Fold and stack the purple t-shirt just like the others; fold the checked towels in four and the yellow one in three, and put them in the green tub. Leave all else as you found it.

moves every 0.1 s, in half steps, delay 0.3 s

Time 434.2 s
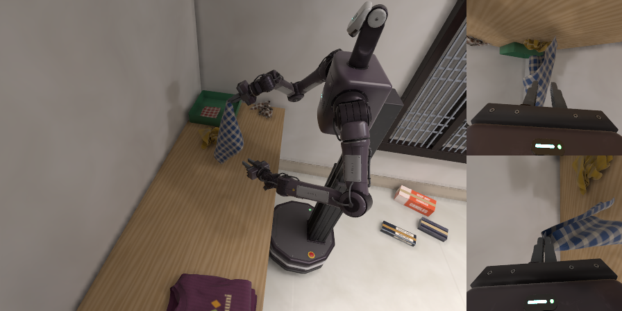C544 R503666523420557517556582488003e600678569 L527727475447526581416500445026e618675377

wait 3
Re502496510
Re503494518
Re502492519
hold
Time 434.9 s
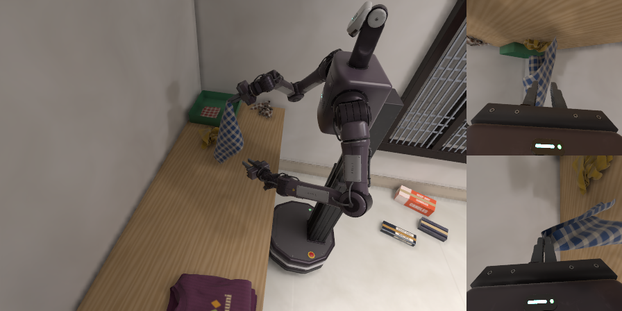C544 R503666523420558517556582488003e600678570 L526727475447526581416500445026e618675377

Re497490514
hold
Re492488512
hold
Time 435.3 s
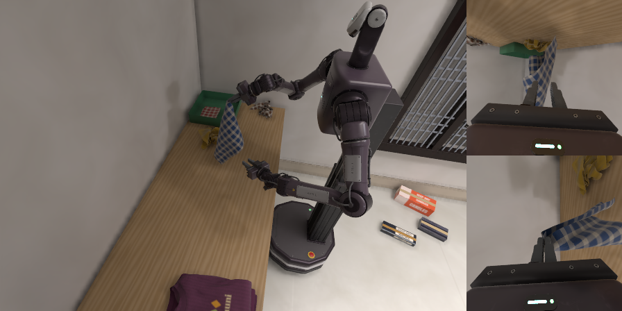C544 R503666523420558517556582488003e601677573 L527727475447526581416500445026e618675377

Re488488507
hold
Re484486503
hold
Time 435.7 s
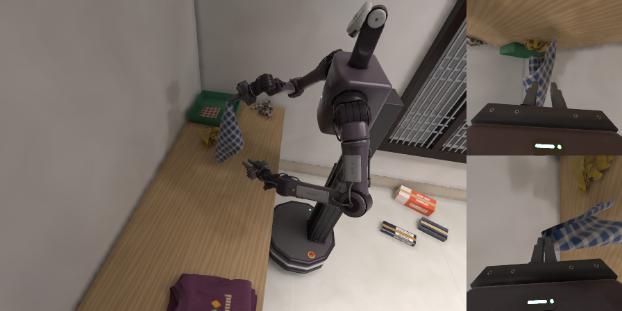C544 R503666523420557516556582488003e599674575 L527727475447526581416500445026e618675377

Re480486498
Re474484496
Re475486493
Re475486493
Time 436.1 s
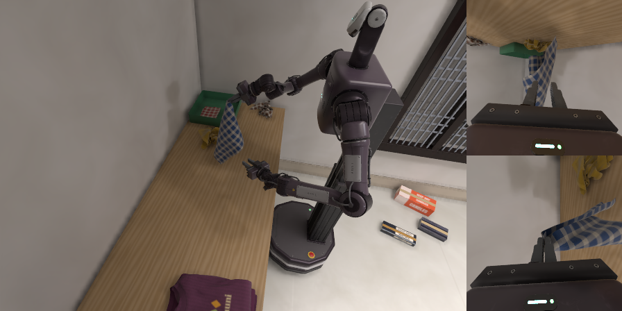C544 R503667523420557517556582488003e596671576 L527727475447526581416500445026e618675377

Re474484491
Re473480492
Re473478492
R502498499499500498500
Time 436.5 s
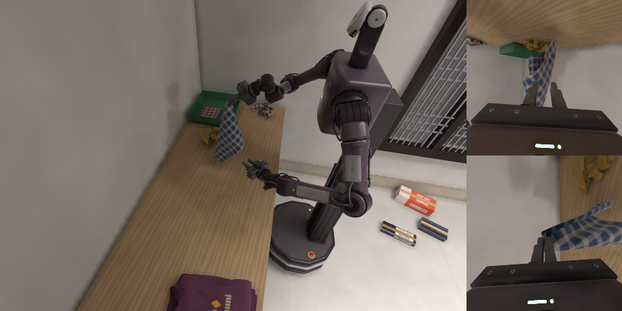C544 R503667523420557517556582488003e590667575 L526727475447526581416500445026e618675377

R501500497497500497500
R502502495489498494500
R500502491483496492500e526560443
R497504488479498487500e524558429
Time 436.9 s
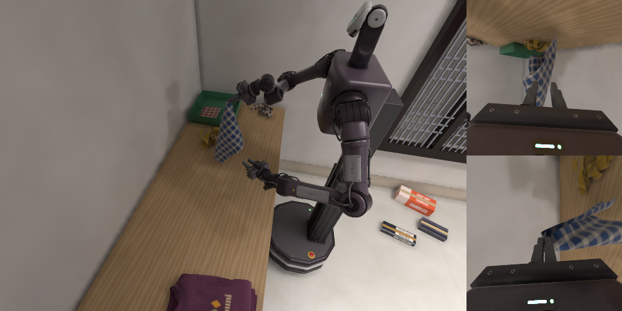C544 R503667522420559516557581487003e587665573 L526727475447526581416500445026e618675377

R496506486474496485500e515548415
R497506484471494484500e509538411
R497508482472494481500e504526418
R495506485472496481500e497512427
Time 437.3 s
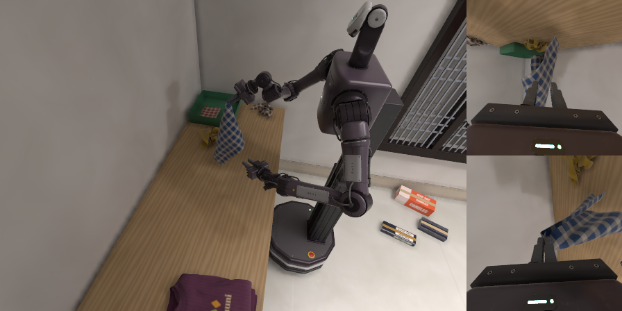C544 R502668520426567503565572477003e591677559 L527727475447526581416500445026e618675377

R495504485471496482500e493504433
R497504484471494482500e488496438
R497504482471494482500e485492445
R497502482471494482500e483488451
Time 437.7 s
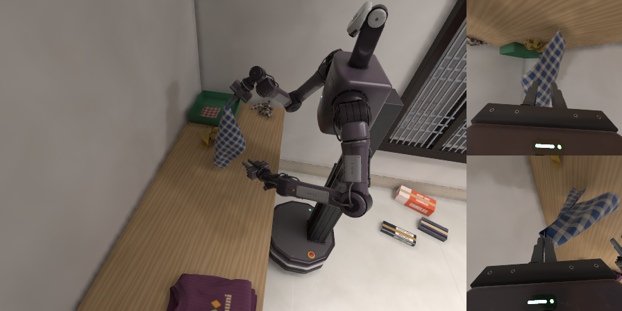C544 R500670515437576484575556465003e591681543 L526727475447526581416500445026e618675377

R497502484471494482500
R498502486473496483500
R499500487478496485500
R500498491484496489500e483482490
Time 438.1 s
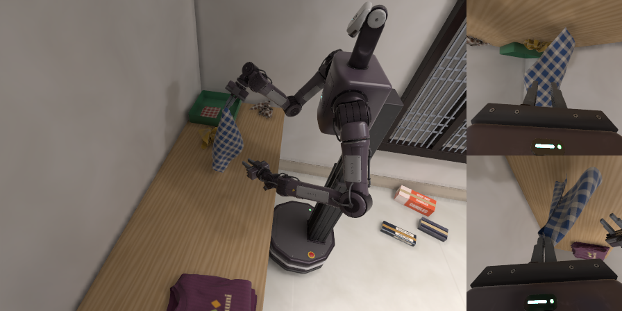C544 R498671511449578464584535458003e588678532 L526727475447526581416500445026e618675377

R500500496489498494500e485486500
R502498499
R504498500497500499500
hold
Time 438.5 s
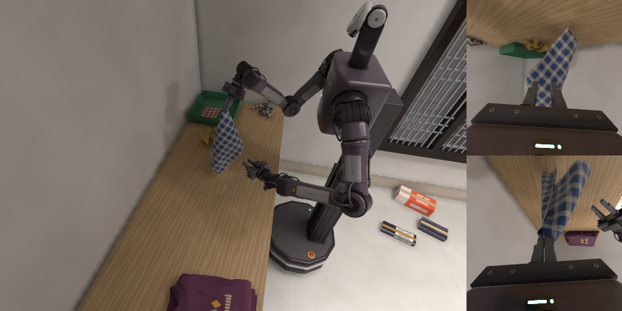C544 R498671509457577452587523457003e585675530 L527727475447526581416500445026e618675377

hold
hold
hold
hold
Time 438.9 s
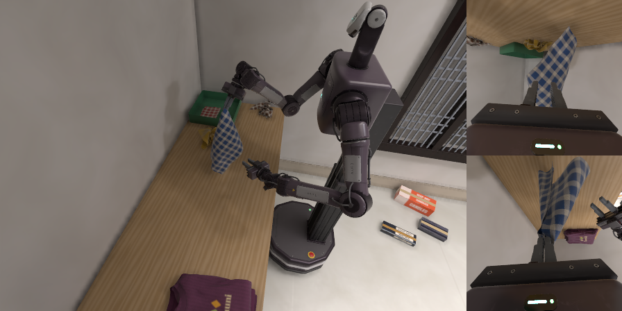C544 R498671508457576451587522457003e585675530 L527727475447526581416500445026e619675377

R504498505
hold
hold
hold
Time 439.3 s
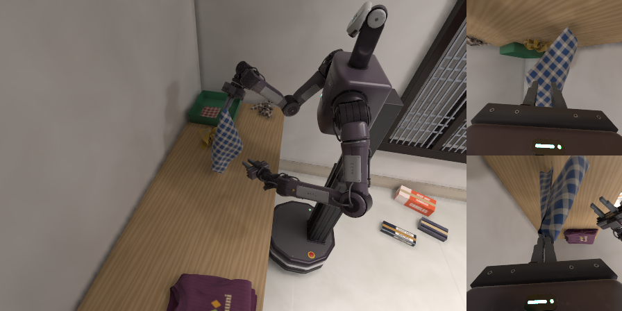C544 R498671509457576452587522457003e585675530 L526727475447526581416500445026e618675377

hold
hold
hold
hold
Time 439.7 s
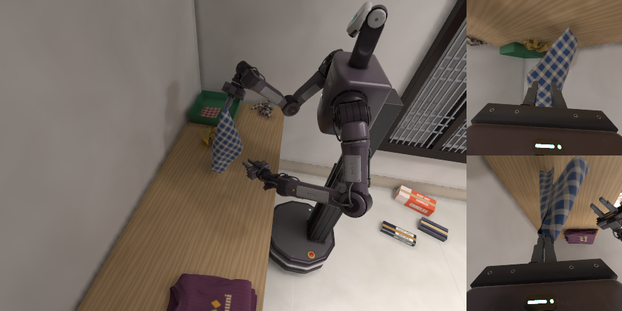C544 R498671509457576452587522457003e585675530 L527727475447526581416500445026e618675377

hold
hold
hold
hold
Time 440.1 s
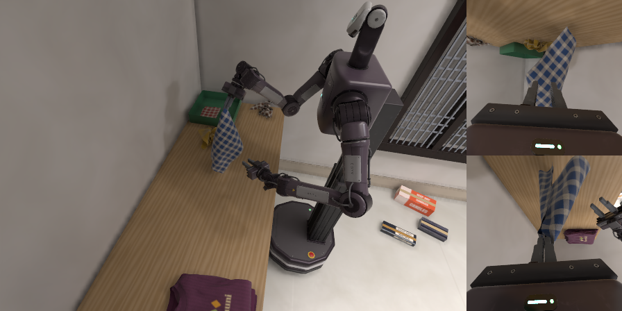C544 R498671509457576452587522457003e585675530 L526727475447526581416500445026e618675377

hold
hold
hold
hold
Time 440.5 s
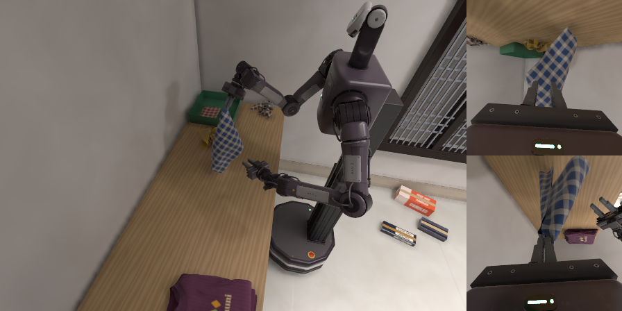C544 R498671509457576452587522457003e585675530 L527727475447526581416500445026e618675377

hold
R503498503
R502496506503500503500
R502494510507502506500
R501488517513504510500e509506496
R500484524517506514500e513510494
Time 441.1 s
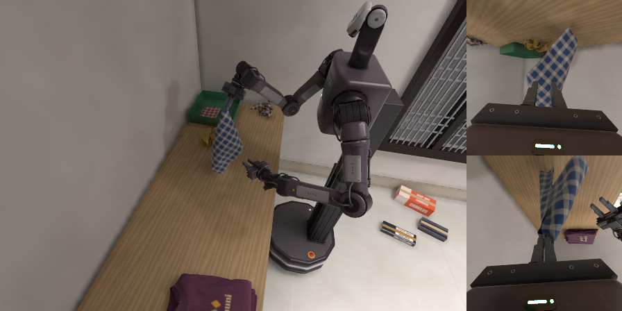C544 R498671509457576452587522457003e585676530 L527727475447526581416500445026e618675377

R499480527523506518500e513512505
R498478531527506523500e511510519
R498476531527508523500e510508528
R498476531529508522500
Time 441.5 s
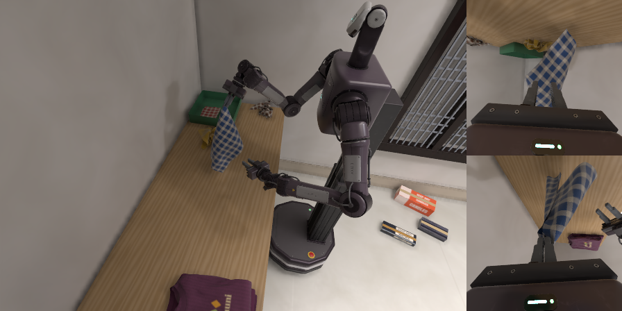C544 R497669513449577462584535457003e588678531 L526727475447526581416500445026e618675377

R497476529529508522500
R499476527527508523500
R500476524527508523500
R499478522529508522500
